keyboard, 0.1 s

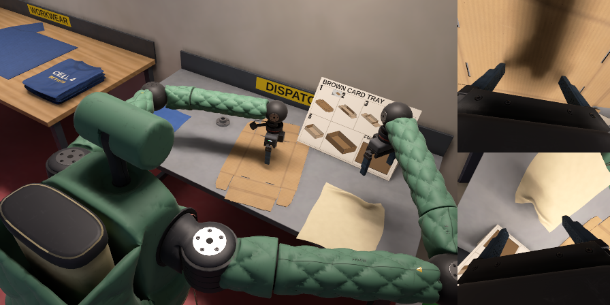R 524 852 923, 0 100 0, -90 -1 -45, 110. L 197 1016 1176, 0 100 0, 33 0 94, 110. Base. Camera 1054, 1 65 76, 100 -2 0

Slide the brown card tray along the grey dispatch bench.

-
